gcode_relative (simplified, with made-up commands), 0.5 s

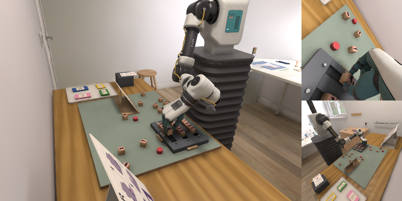R 382 -454 67, -26 -5 -96, 16 -99 1, 9, tips 16 29 124, 15 62 125, 7 45 63, -10 42 56, -22 42 51. Base. Camera 1021 -719 534, -86 25 -44, 27 96 2

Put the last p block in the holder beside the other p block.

G91 G1 X-4.4 Y-1.5 Z-11.8 A0.3 B-0.4 C-0.1 S0.0
